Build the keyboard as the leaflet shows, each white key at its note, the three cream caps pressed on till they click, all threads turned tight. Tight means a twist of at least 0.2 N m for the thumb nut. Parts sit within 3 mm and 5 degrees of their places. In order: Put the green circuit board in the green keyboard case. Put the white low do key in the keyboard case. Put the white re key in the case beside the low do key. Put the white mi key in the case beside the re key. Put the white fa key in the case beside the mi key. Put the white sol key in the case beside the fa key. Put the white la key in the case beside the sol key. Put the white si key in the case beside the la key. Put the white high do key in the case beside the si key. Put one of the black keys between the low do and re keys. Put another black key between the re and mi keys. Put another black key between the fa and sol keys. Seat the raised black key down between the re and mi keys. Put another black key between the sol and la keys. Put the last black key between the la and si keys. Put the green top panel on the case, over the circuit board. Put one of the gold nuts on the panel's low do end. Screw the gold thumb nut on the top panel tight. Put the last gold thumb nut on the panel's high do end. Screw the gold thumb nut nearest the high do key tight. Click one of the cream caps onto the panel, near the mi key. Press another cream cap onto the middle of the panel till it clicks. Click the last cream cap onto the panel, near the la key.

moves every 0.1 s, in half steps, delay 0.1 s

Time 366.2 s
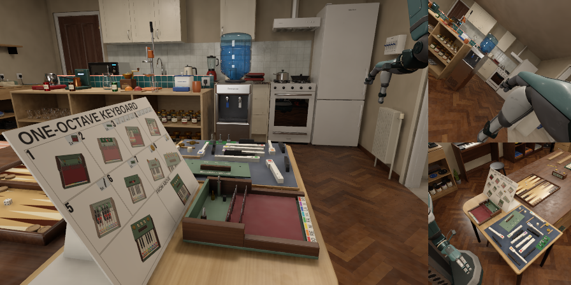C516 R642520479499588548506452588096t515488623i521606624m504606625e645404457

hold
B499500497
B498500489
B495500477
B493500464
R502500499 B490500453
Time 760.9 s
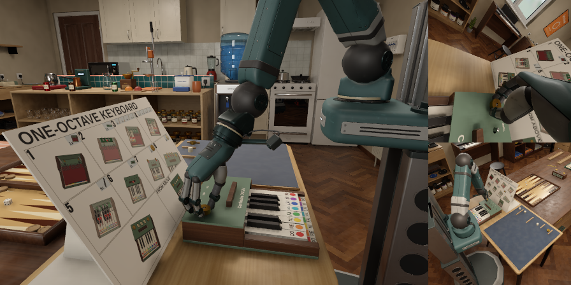C516 R496568365495600506419500442017t513530624i524561625m507563625e552436401

R498502507482530489500
R498502507481532491500t508533486i497485494m498481492
R498502509481532491500
R498502507481530491500t511533486
R498502507481528493500
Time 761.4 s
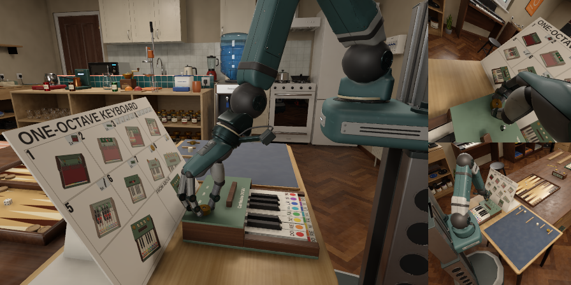C516 R496568365504599490407500464015t510531623i525560625m506563625e551436402

R498502507484524494500
R498502507491514496500t514532486i496484493
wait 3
Rt516532486i495483493
hold
hold
Rt517532485
hold
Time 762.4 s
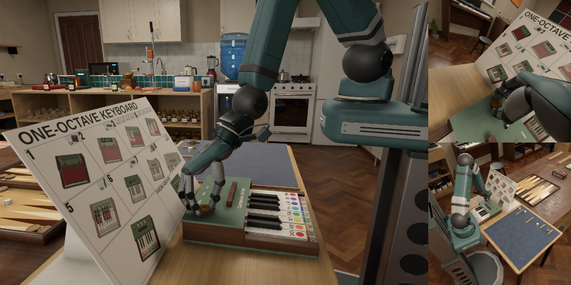C516 R496568365505598481403500476015t511532623i526560625m506563625e551436402

hold
hold
Rt517533485i494482492
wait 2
R501500502500500500500
hold
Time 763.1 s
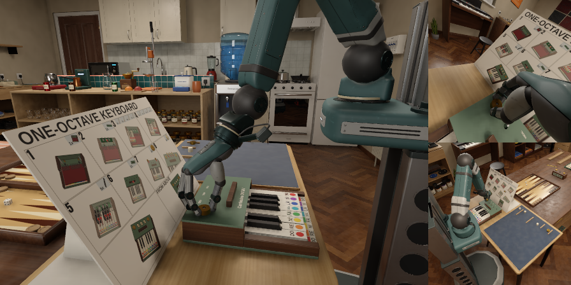C516 R496568365505598481403500476017t513531624i524562626m506563625e551436402

hold
R499500502
R500500500500500500500
hold
hold
hold
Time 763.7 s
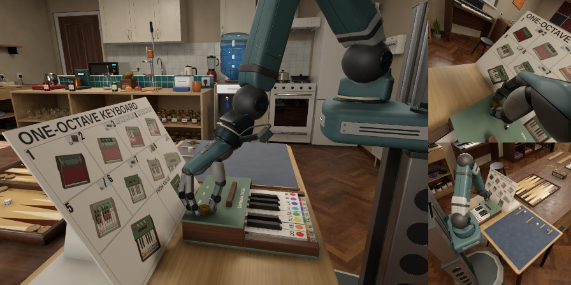C516 R497568365504598482403499474017t514531624i523562625m505563625e551436402

Rt512524491i498486495m500487494
Rt504507499i499496499m500496499
Rt500499500i500502500m500501500
Rt500497500i499504500m500503500
Rt501495500i499506500m500505500
Rt502489500i500512500m501512500
Rt502491500i500510500m501512500
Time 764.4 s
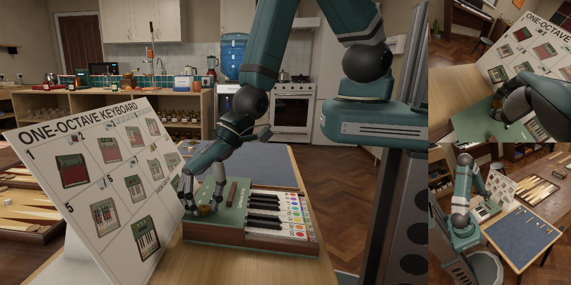C516 R497568365504598482403500474024t513527624i523566626m505567625e551436402

Rt501495500i501505500m502511500
hold
hold
Rt501501500m501500500
Rm500499500
Rm499497500
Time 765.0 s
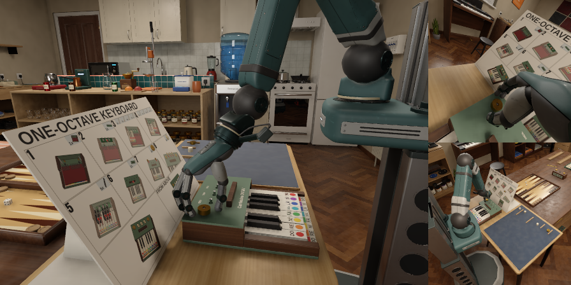C516 R497568365504598481403500475042t515520624i524574626m507580625e551436402

Rm499496500
Rm499496500
Rm500497500
R499500502502500499500
R497500505504496499500
R499496502509490502500
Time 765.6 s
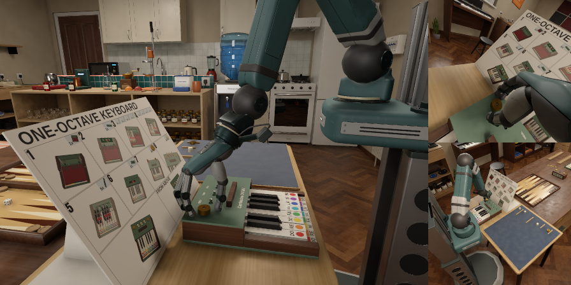C516 R496568365505598482403500474040t515520624i524574626m507575625e551436402

R500490500512482505500
R502476499512482505500m500499500
R506466507509488504500
R517464524507494502500
R528470546505498503500
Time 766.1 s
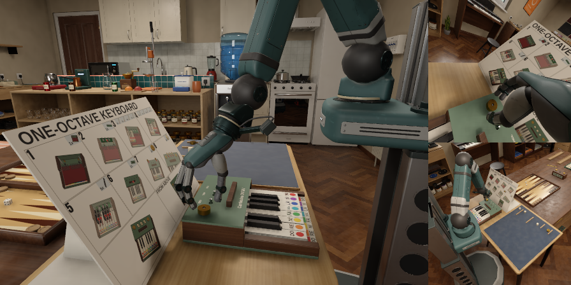C516 R497563367503600491407500463039t515520624i524574626m507574625e554433404

R531482570505504503500
R527494592506508505500
R515500608507512504500
R504500615507514504500
R496500618509516504500
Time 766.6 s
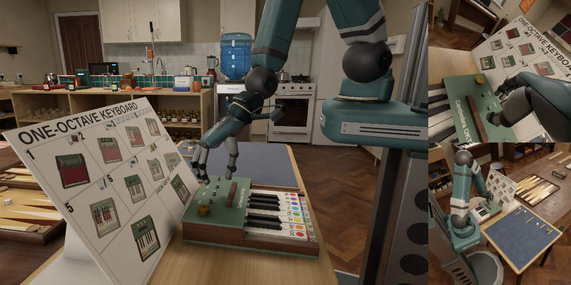C516 R503560388499600496405498469039t515520624i524574626m507574625e559426413

R493500621509518504500
R491500621509518504500
R494500623512518505500
R494500624511518503500
R492500625513518502500
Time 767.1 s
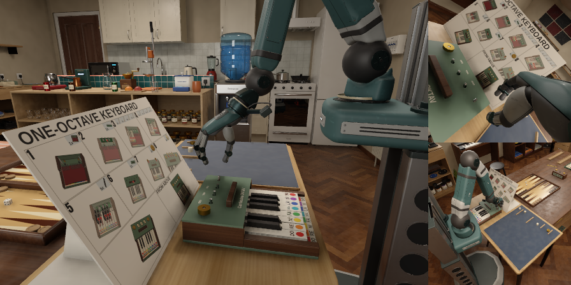C516 R502560418496600505401497483039t515520624i524574626m507574625e559424425

R492500625513518502500
R490500624513516501500
R485500623515516500500
R482500624515514500500
R479500623515512500500
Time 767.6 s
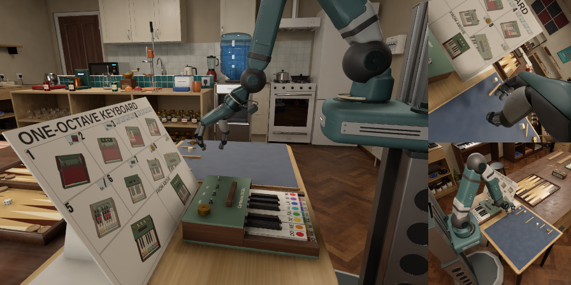C516 R499560448496599516400497498039t515520624i524574626m507574625e558425438

R477500621514512498500
R477500621512512499500
R477500621512512499500
R477500621512510499500
R477500623512510497500
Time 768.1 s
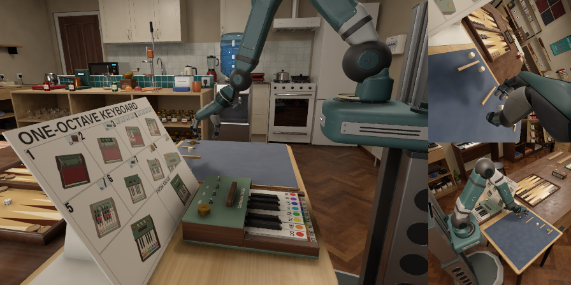C516 R493560478500596526400498508039t515520624i524574626m507574625e556428450

R479500621510510497500
R476500619508510498500
R474504618508510500500
R470510613508508500500
R459524603508504498500
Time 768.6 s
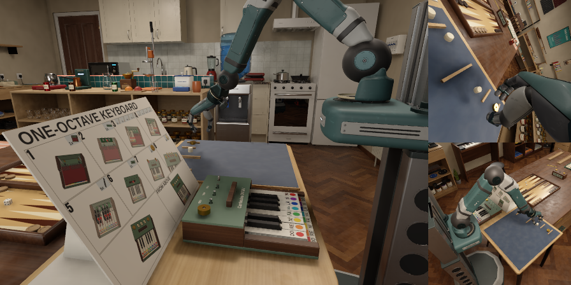C516 R487560508505594533401499516039t515520624i524574626m507574625e554435462

R453534589508500498500
R455542569
R466540549504500499500
R481530526
R490518509
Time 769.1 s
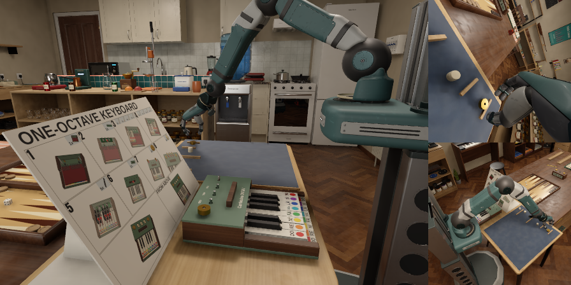C516 R477569527507593537401501517039t515520624i524574626m507574625e547449473

hold
hold
hold
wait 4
R500510500
R500522500502500501500
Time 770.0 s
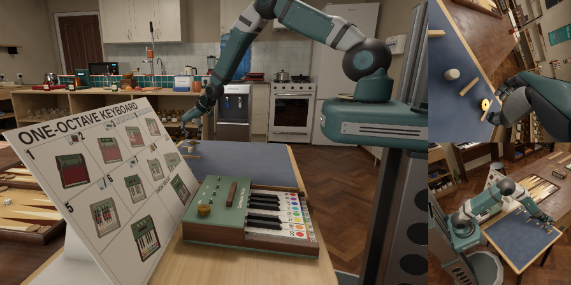C516 R477571527507593537401500517039t515520624i524574626m507574625e546451474

R498534501
R500540500
R500534500500500500500
R500524500
hold
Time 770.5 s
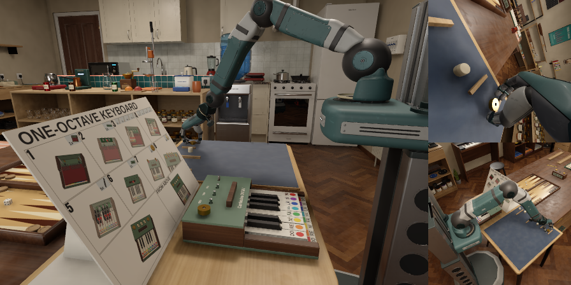C516 R476579527506592538401500517039t515520624i524574626m507574625e543457476

hold
hold
Rt500504500i500495500m500495500
R502506501
Rt500504500i500495500m500495500
Rt500504500i501494500m500495500
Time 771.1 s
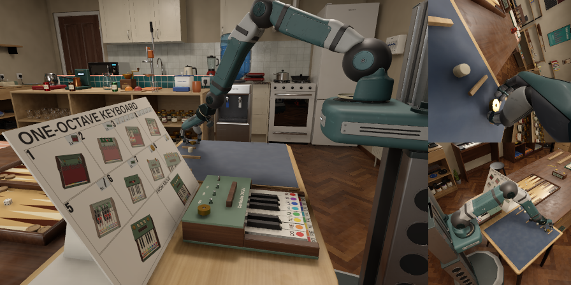C516 R476579527505592538401499517033t515522624i523572626m507570625e543457476

Rt500504500i501494499m500495500
Rt500504500i500493499m500495500
Rt500504500i500493499m500495500
Rt500504500i500495500m500495500
Rt500499500i500496500m500501500
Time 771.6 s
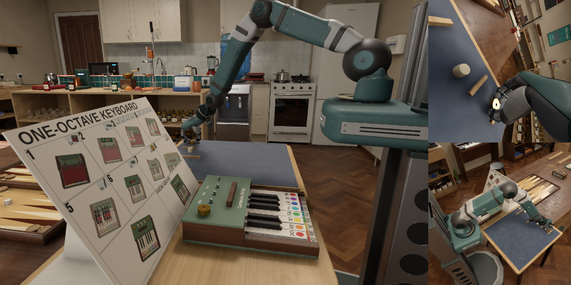C516 R476579527505592538401499517023t516527624i524566625m507564625e543457476

Ri500495500m500501500
Ri500494500
Ri500494500
Rt500505499i500497499m500497499
Rt501512498i499495498m499494498
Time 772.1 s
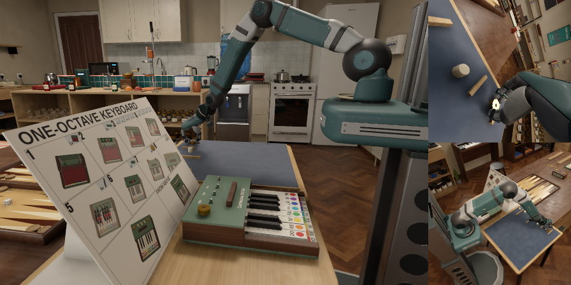C516 R476579527505592538401498517023t515526625i524562626m507564626e543457476

Rt501518495i499491496m499492496
Rt501518495i499490497m499492497
Rt501518495i499490497m500491497
hold
hold
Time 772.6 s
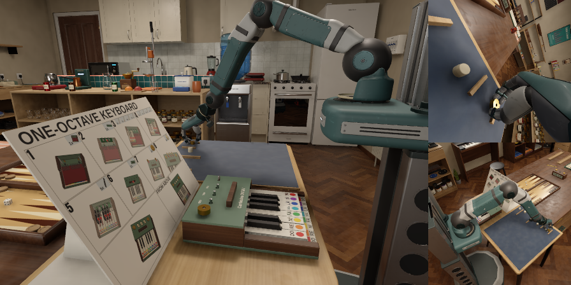C516 R476579527505592538401499517018t515529624i524561625m506562625e543457476

hold
R504500499
R503492497
R507478488499498498500
R510466470501494498500t502511497i498493498m500495498
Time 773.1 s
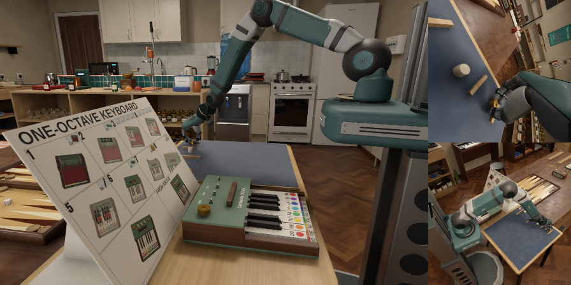C516 R476578527506592538401499517016t514530624i525561626m506561625e543457476

R516468441503488497500
R521474415503484497500
R527482399503480497500i498492497
R529484390503478497500t502513496i498491497m500494497
R529486385503478497500t503515496i498490497m499493497
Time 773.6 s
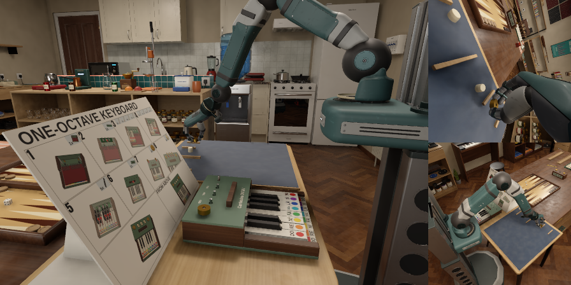C516 R482571508503591541400501504016t515530624i524561626m506561625e546446467

R527486386503478497500t503517495m499492497
R527486386501478498500i498490496m500492496
R527486386501478498500m500492496
R527486386499476498500
R525486385500476500500
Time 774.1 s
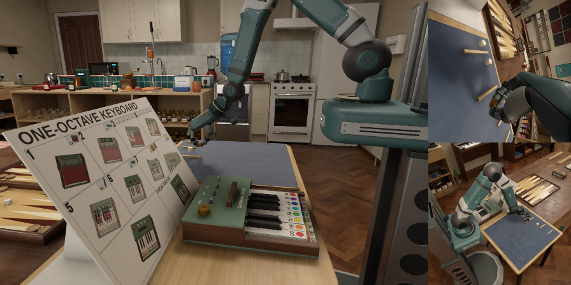C516 R489567479495590544401503483016t515530624i524561625m506561625e548436454

R525486385500476500500
R525486385498476499500
R525486385498476499500
R525486385496476499500
R524486383496474499500
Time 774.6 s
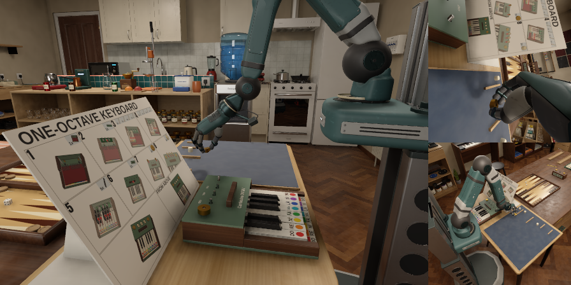C516 R495563450486590541407503462016t515530624i524561625m506561625e552429440

R524486383496474499500
R524486383494474500500
R522484383494474500500
R524486387494476500500
R521490394493476498500
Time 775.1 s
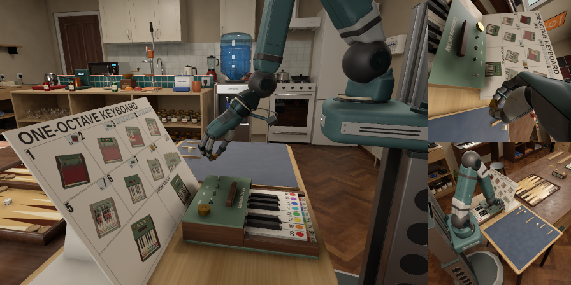C516 R501559421477591534418501442016t515530624i524561625m506561625e558425427

R519500413495482497500
R512506440496488499500
R505510467498494501500
R502510485t503514496i499492498m500493497
Rt503511497i499493498m500494497
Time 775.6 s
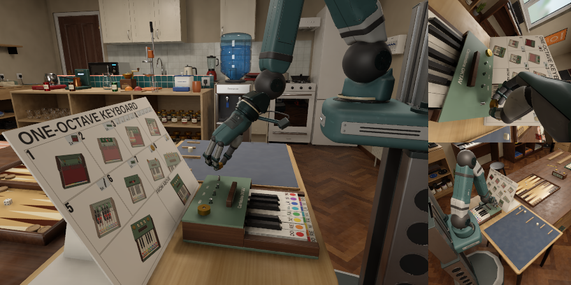C516 R504560406474592529426500433016t515530624i524561625m506561625e559425419

hold
R501498498500500500500
hold
R500500500
hold
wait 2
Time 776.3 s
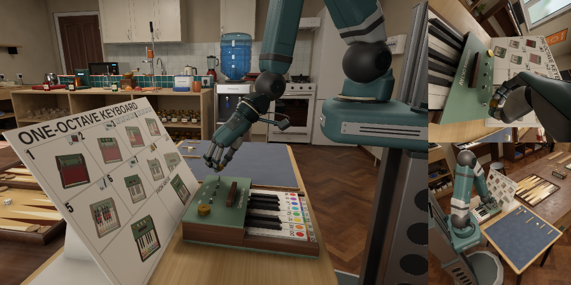C516 R504561406475592529426500433017t516530624i524562626m506561625e559425419

R500494500
R500482500e500482500
R500466500e498466501
R500452500e502452499
R500448500e509450502
R502448499e509452502
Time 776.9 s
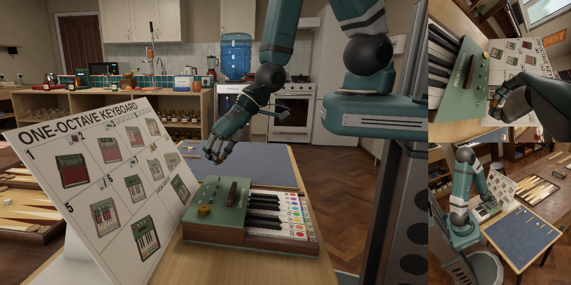C516 R504554406474592528426500433017t516530624i524562626m506561625e559419419

R502460499e498458499
R500476500e486472496
hold
hold
hold
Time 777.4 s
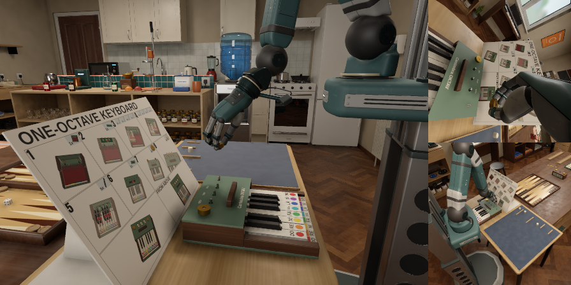C516 R505546405475592528426500433017t516530624i524562626m506561625e558410419

Rt501512497
hold
R500502500
R504510501
R510524499
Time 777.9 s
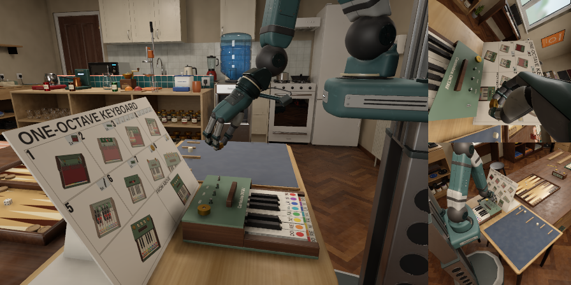C516 R505546405475592528426500433017t516530624i524561625m506561625e558410419

R516540497500498500500
R518550497
R520552498500498500500
R522546498
R522538498500498500500
